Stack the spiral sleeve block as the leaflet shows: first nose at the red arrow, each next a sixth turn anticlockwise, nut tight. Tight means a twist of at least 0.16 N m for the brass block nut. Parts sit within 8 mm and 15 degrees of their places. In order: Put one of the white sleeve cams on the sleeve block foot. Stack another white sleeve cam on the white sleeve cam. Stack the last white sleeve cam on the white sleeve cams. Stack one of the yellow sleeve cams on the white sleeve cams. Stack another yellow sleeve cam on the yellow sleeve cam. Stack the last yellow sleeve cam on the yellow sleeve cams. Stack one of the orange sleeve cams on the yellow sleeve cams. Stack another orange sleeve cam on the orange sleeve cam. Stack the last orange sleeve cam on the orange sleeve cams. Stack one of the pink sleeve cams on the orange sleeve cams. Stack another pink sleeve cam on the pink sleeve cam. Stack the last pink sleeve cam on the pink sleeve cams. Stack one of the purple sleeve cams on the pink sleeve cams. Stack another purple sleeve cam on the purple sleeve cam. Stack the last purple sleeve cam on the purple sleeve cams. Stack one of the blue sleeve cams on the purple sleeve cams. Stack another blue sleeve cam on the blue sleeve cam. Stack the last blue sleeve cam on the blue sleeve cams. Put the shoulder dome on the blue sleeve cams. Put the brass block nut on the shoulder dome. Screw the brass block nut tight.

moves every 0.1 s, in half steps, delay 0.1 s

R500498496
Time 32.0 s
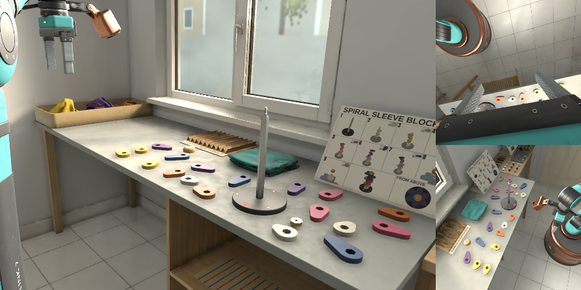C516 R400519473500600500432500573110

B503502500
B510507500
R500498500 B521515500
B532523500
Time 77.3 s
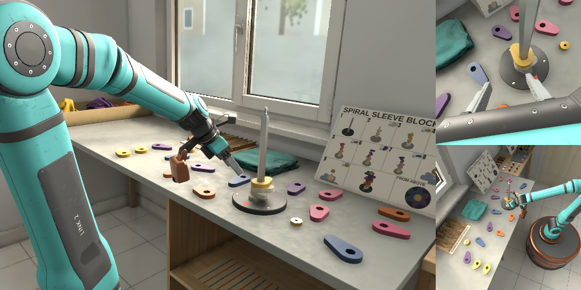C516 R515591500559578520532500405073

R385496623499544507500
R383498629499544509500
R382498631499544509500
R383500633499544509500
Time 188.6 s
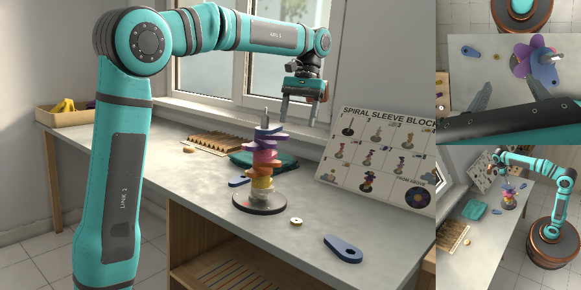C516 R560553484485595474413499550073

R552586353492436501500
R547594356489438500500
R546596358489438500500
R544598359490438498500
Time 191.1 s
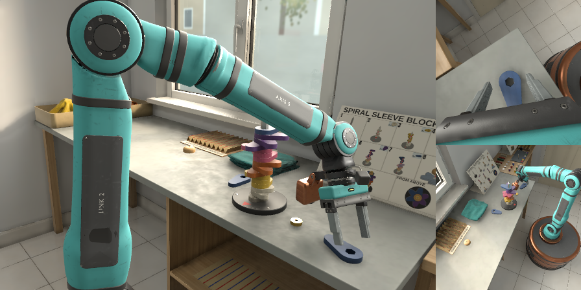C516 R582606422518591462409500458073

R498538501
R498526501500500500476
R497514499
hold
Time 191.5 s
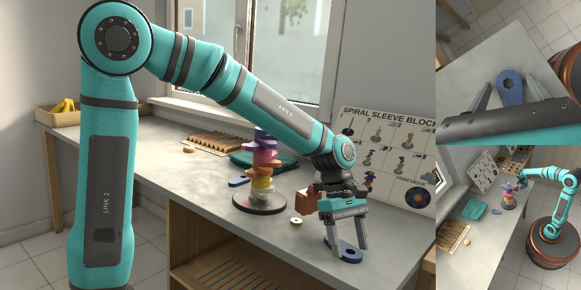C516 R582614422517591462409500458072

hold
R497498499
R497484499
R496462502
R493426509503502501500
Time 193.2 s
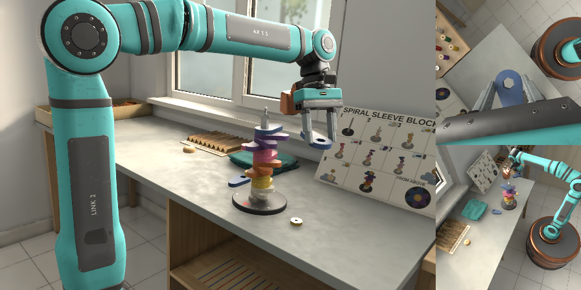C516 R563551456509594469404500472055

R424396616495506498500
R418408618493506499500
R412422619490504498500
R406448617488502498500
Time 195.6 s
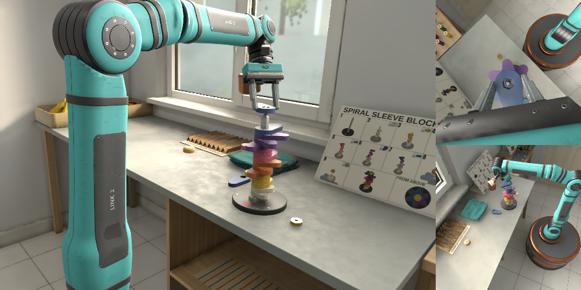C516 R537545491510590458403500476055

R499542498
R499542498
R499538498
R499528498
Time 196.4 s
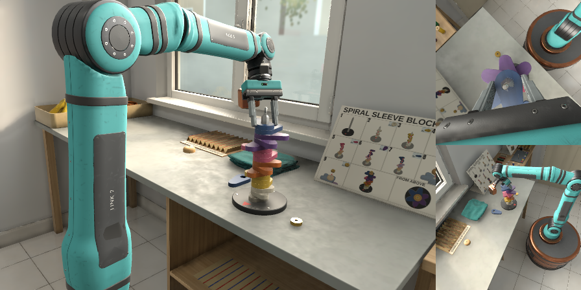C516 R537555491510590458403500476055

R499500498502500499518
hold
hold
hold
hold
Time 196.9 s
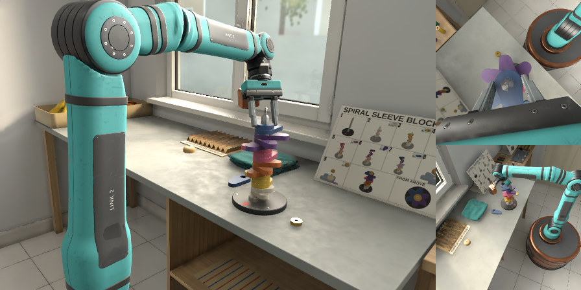C516 R537555491510591459403500476055

hold
hold
hold
R496486506500498500500
R493468520500496500500
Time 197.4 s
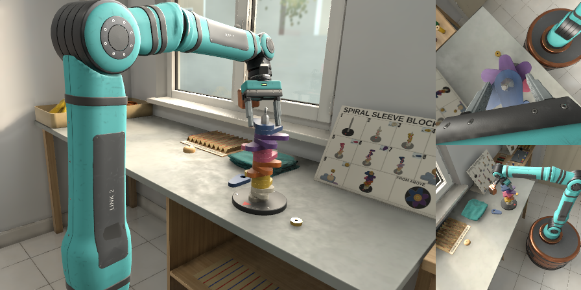C516 R537555491510591459403500476073

R481454547500480500500
R467450580500454500500
R453464603498426501500
R446490613498404501500
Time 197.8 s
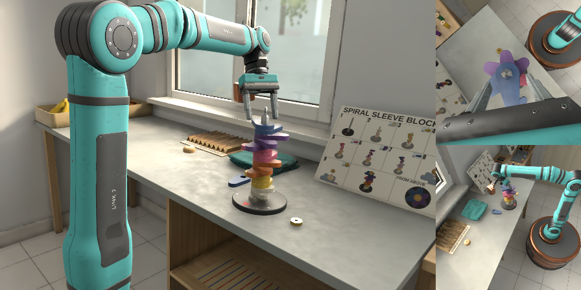C516 R535550497514591460406500467073

R451526608500390500500
R462562595500384500500
R476590580502382499500
R490610568502382499500
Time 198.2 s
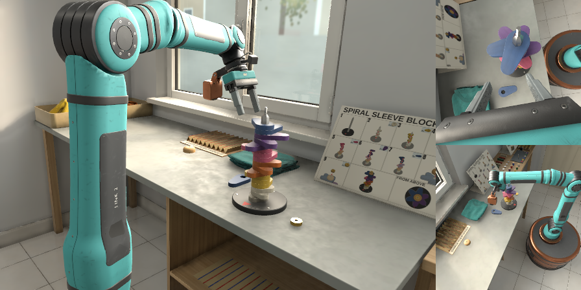C516 R527551515533590473438499421073

R498620562503380501500
R505624557501380502500
R508626553501382502500
R509628551503384501500
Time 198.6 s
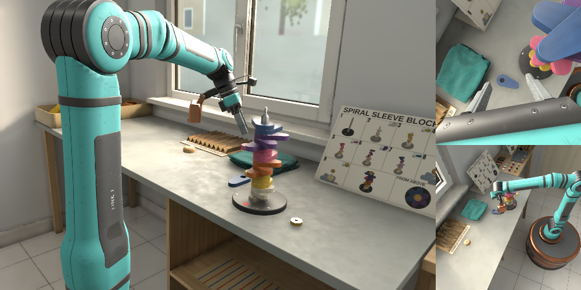C516 R526570526542591499500499400073

R509628546503394501500
R508628540503408501500
R507616527502432499500
R504596515502460499500
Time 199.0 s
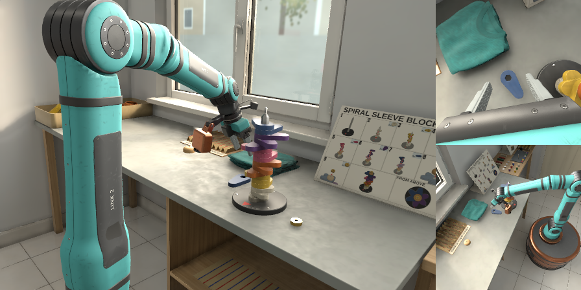C516 R527591535534591523557499418073

R502566504500480500500
R500534500
hold
R499502498
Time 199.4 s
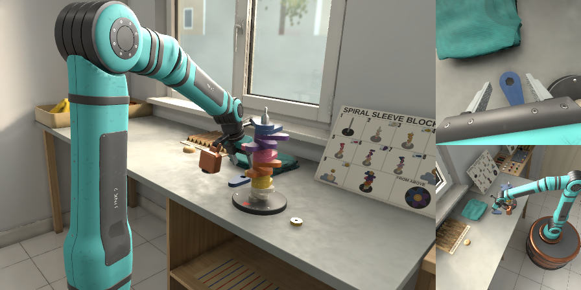C516 R528604537530591530572499430073

hold
hold
R499518498
R499536498
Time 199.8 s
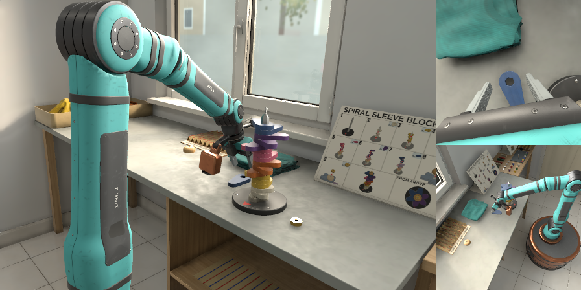C516 R528605537529591530571500430073

R499550498
R499550498
R499538498
R499526498502500499476
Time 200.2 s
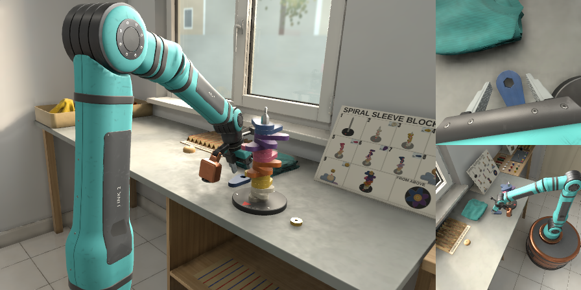C516 R528612537530591530572499430073

hold
hold
hold
R499500498
R499486498
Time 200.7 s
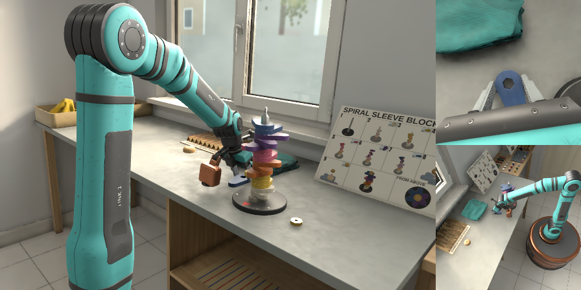C516 R528614537530590530571500430055

R498462496
R499422494500508500500
R504384489500518500500
R508352483500532500500
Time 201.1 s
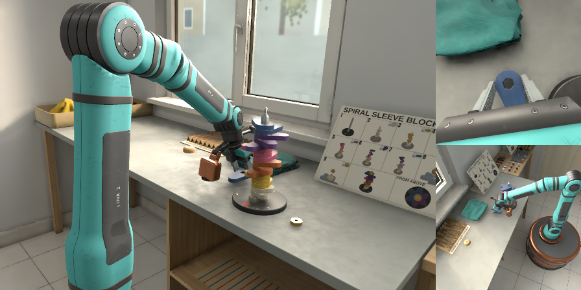C516 R528605536531591529569500428055

R512334477500544500500
R514324472500554500500
R514320468500558500500
R516320462500562500500
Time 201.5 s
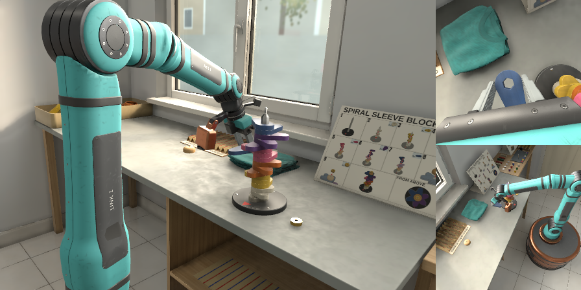C516 R530578532537591520547500412055

R516322456500562500500
R519332437499566498500
R518342416499566498500
R520358389499568498500
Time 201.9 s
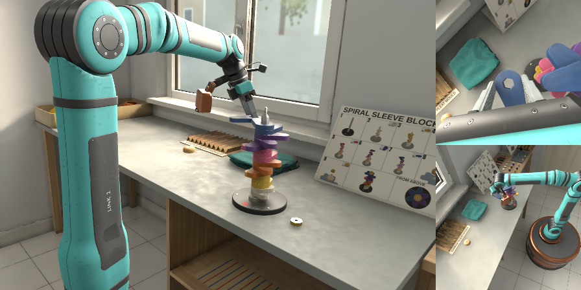C516 R532554526541591508518500402055

R521374367499568498500
R520406354499568498500
R518438355499564498500
R514480381499550498500
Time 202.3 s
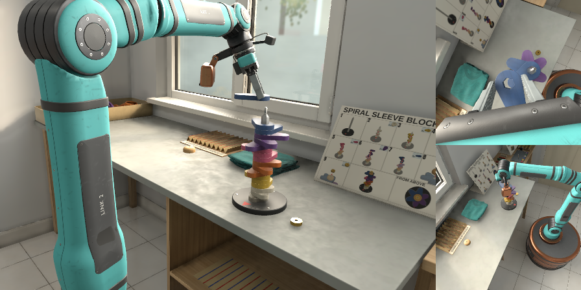C516 R536535505541591492481500402055

R507512416500534500500
R504522453498518501500
hold
hold
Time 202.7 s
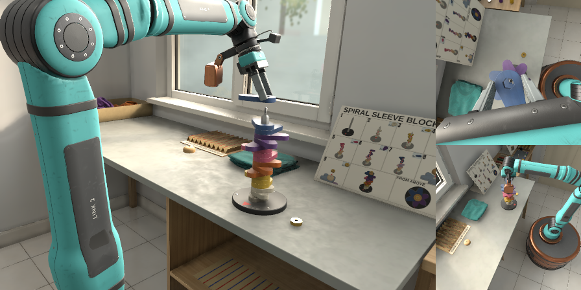C516 R537535492539591484462500407055

R498500496500502500500
hold
hold
hold
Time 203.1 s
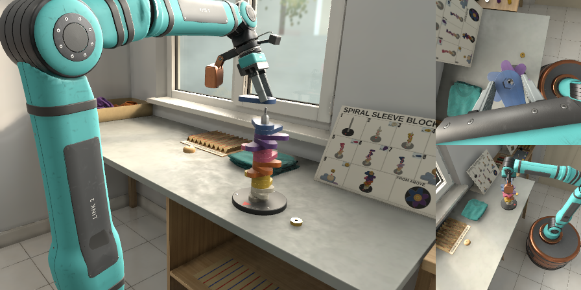C516 R537536492539591484461500408055

R499522498
R499544498500502500500
R499558498
R499556498
R497550499
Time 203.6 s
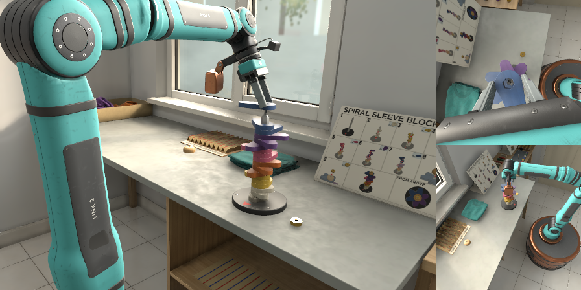C516 R537541491539591483461500408055

R497546499
R497536499
R499528498
hold
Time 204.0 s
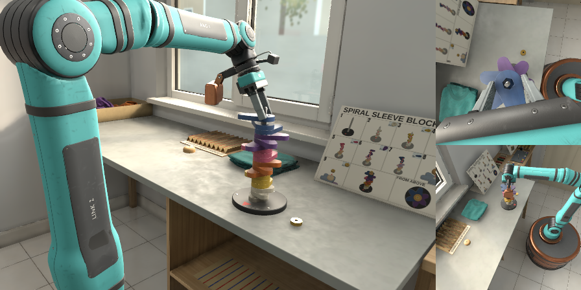C516 R537549492539591483460500408055

R499506498
R497502499
hold
hold
R499502498500500500518
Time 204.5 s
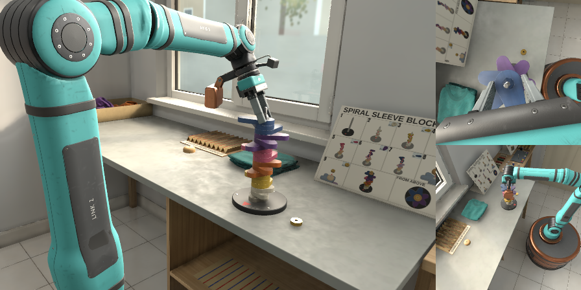C516 R537551492539591483460500408055

hold
hold
hold
R492482501
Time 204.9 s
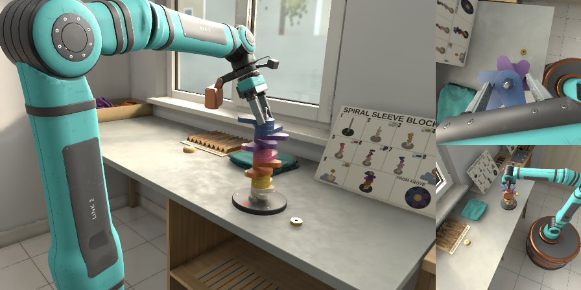C516 R537552492539591483460500408073

R481458506
R464436522501500502500
R444422548502500504500
R431440582503500507500
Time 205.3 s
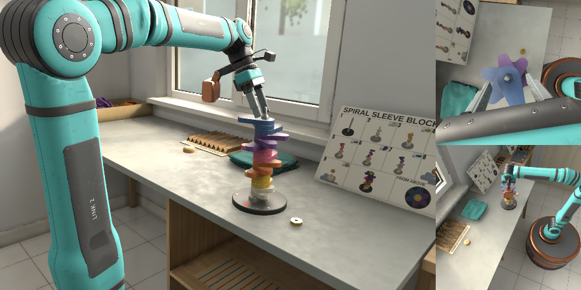C516 R533544495538591483461500408073

R421478615504500509500
R420520637506500513500
R420546648506500513500
R423562651506500515500
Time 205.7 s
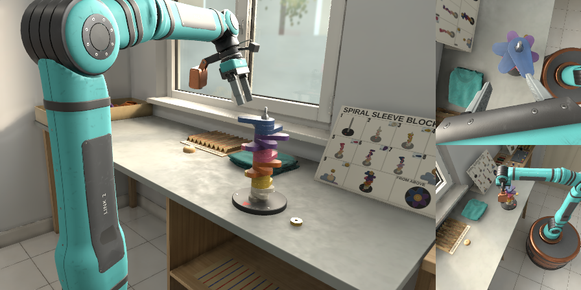C516 R520543515533593485460500408073

R426568652506500515500
R428572651506498515500
R428572651508498514500
R427572649509498516500
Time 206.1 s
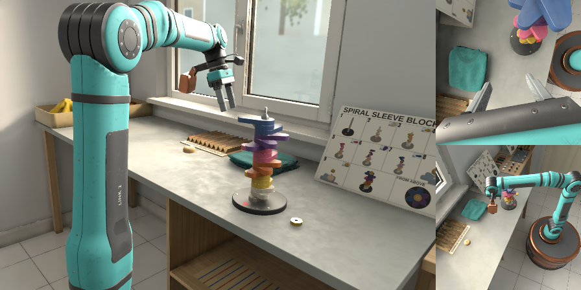C516 R510553536527596488461499408073

R429572648509500516500
R430572650507500517500
R430574650506500515500
R430574650506498515500
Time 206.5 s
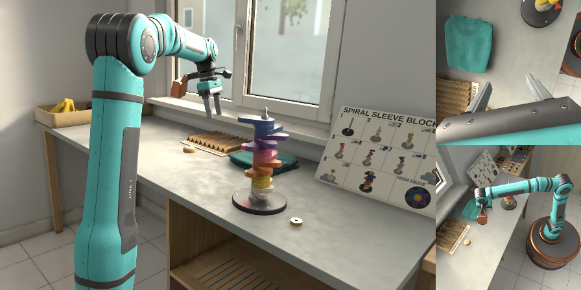C516 R497566564518598492461499408073

R429574648508498514500
R429574648509498516500
R430574650509500516500
R432576649506500515500
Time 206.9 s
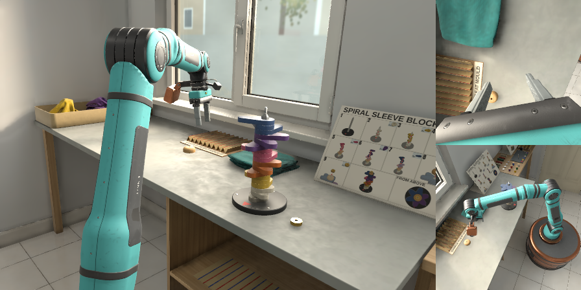C516 R488576585511599495462500408073

R433580647506500515500
R437588636506500515500
R443596620507500512500
R457596593506500508500
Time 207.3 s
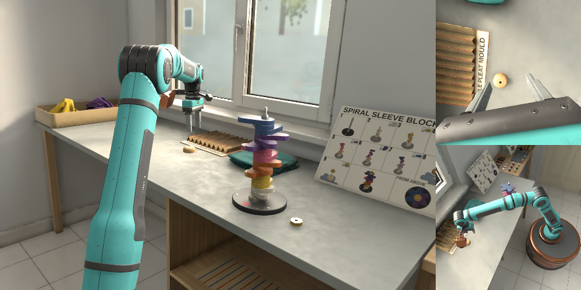C516 R476592610503600498462499408073

R473586558
R486564528503500503500
R496536511
R499514503
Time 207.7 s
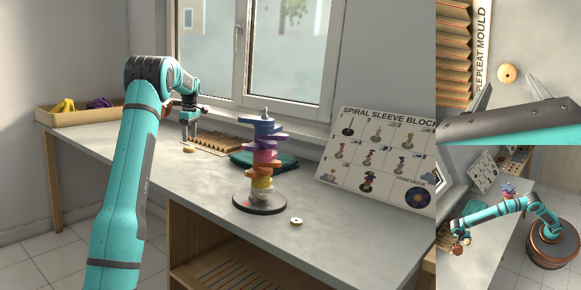C516 R472603618500600499462500408073

hold
hold
hold
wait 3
R501494497
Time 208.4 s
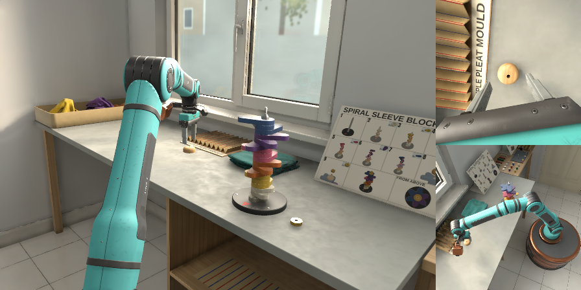C516 R472604618500600500462500408073

hold
hold
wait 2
R498518496
R498540496
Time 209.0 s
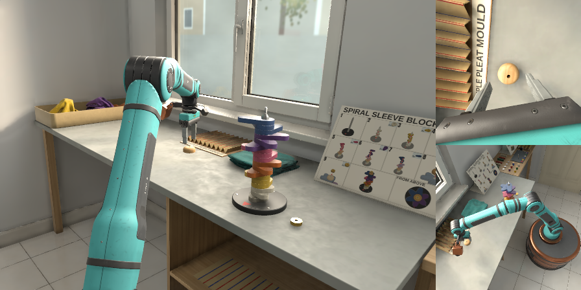C516 R472604618500600500462500408073

R498556496
R499554498
R501542497
R501528497
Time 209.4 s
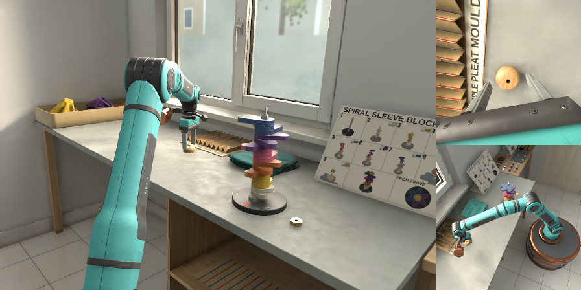C516 R472613618500600500462500408073

hold
hold
hold
R499496498500500500475
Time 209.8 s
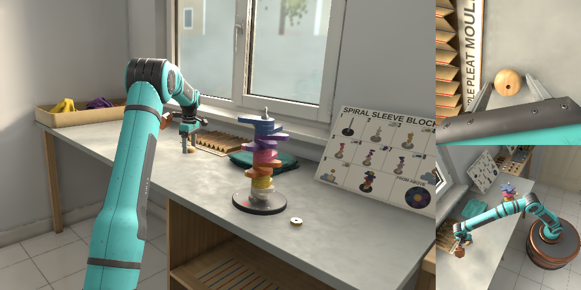C516 R472616618500600500462500408073

hold
hold
hold
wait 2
R499480498
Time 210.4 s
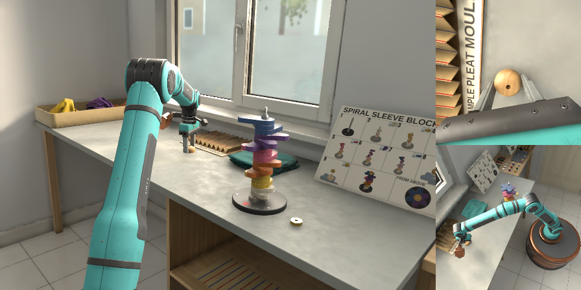C516 R472616618500600500462500408054

R502458495
R508426479
R518404455
R535390424
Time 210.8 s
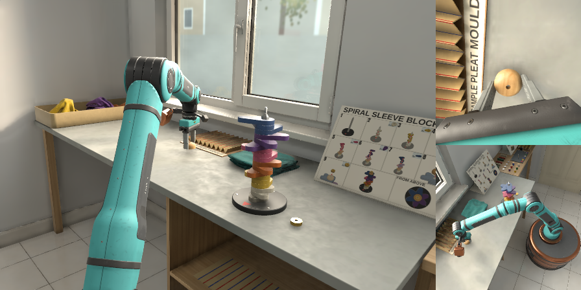C516 R473609617500600500462500408054

R548388399
R560394381
R565400372
R565406368
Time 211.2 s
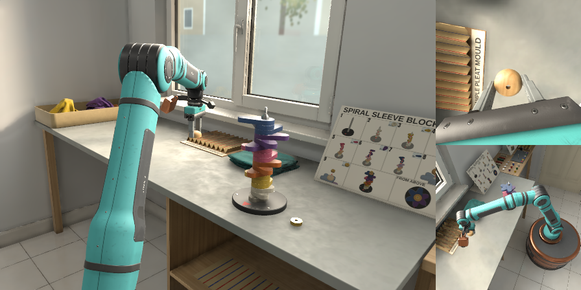C516 R480592601500600500462500408054

R568410364
R568412364
R570412363
R570414363
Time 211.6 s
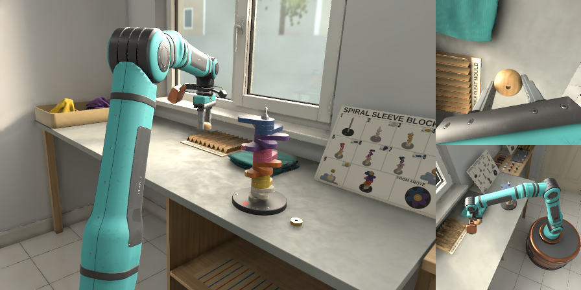C516 R493576577500600500462500408054

R570414363
R569414361
R569414361
R569414361
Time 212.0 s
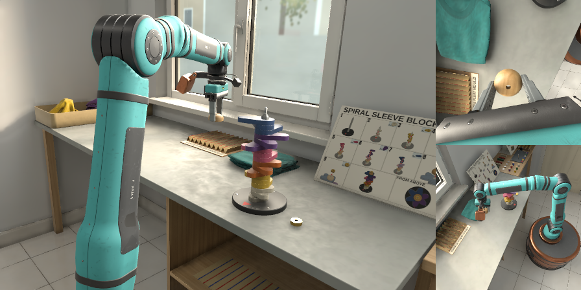C516 R502564558500600500462500408054

R570414363
R570414363
R570414363
R571416361
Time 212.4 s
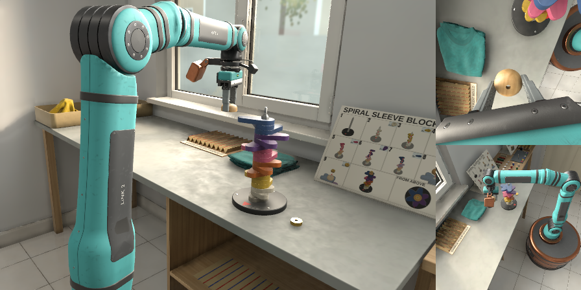C516 R513551537500600500462500408054

R571418361
R572422358
R572430358
R571450361
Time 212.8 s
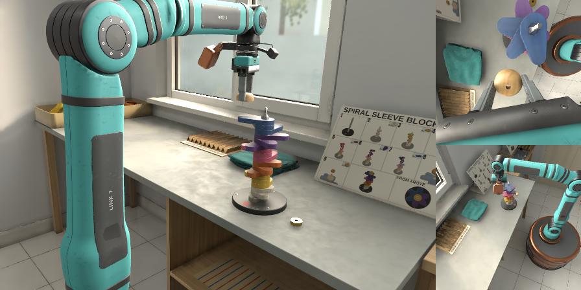C516 R525538514500600501462500408054

R566474369
R552504399
R535524430
R519526463
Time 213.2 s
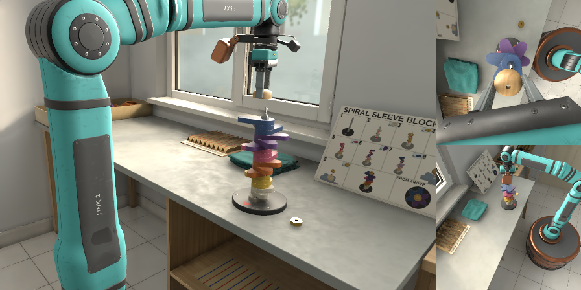C516 R535535495500600501462500408054

hold
hold
R499500498
hold
hold
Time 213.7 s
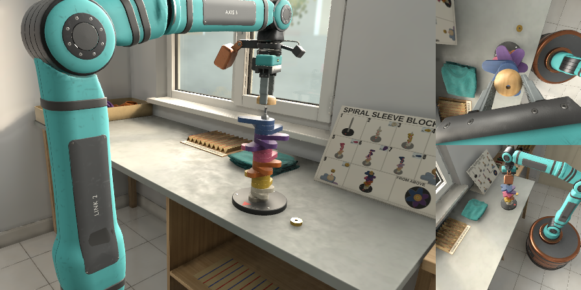C516 R537538492500600500462500408054

R499498498
hold
hold
R497498499
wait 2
R497510499
R499522498
R499528498
R499526498
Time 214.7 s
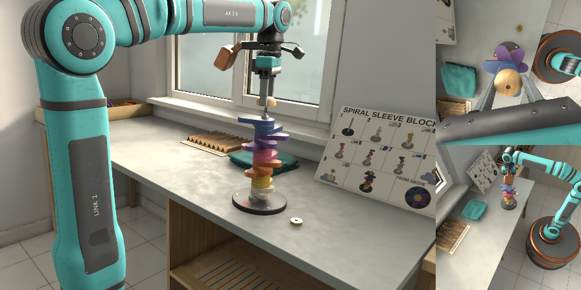C516 R536539492500600500462500408054

R499520498
R497516499
R497510499
R497506499
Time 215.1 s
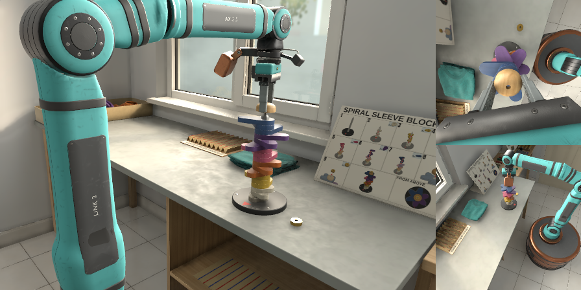C516 R537544492500600500462500408054

R499502498
hold
hold
hold
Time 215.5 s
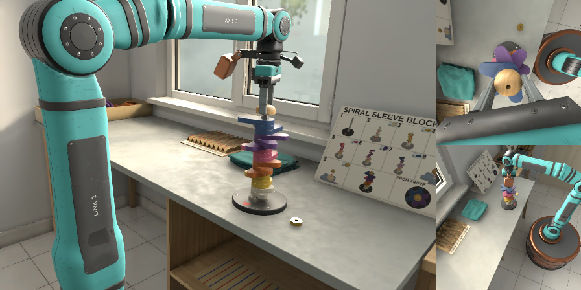C516 R537545492500600500462500408054

R497510499
R499520498
R499524498
R499520498
hold
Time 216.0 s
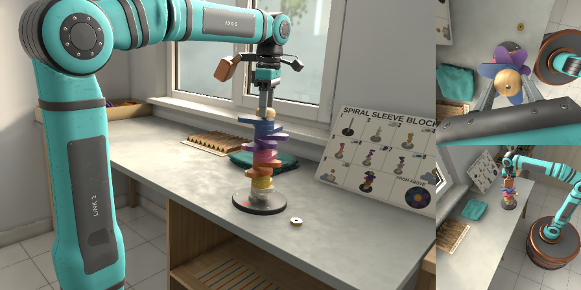C516 R537548492500600500462500408054

R497504499
hold
hold
R499500498500500500519
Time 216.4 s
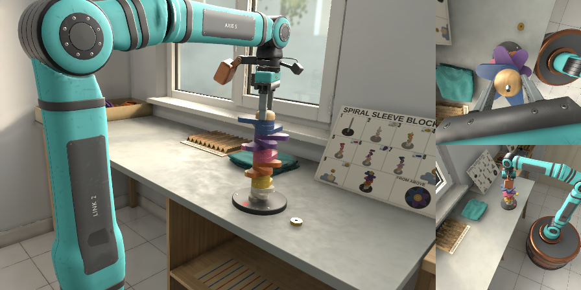C516 R537549492500600500462500408054

hold
hold
hold
R497482499
R497456499
